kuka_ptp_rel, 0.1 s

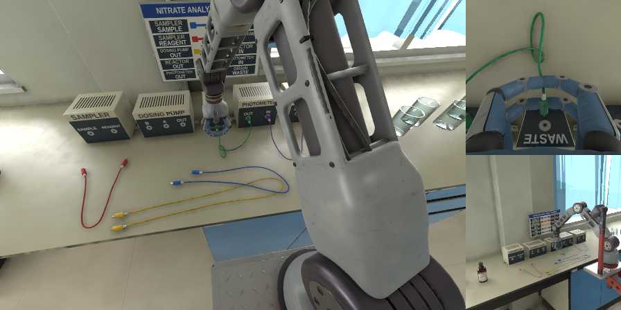R joints -15 41 95 1 48 -75, 857 158 47, -7 -1 -100, 0 100 -1, 0, tips 18 -5 129, 18 4 130, -18 11 128, -18 -11 127. Torso joints 370. Base. Head -9 49. Camera 304 178 538, 65 -10 -75, -15 -99 0

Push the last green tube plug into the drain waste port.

PTP_REL {A1 0.00, A2 0.05, A3 -0.05, A4 0.00, A5 0.02, A6 0.00}
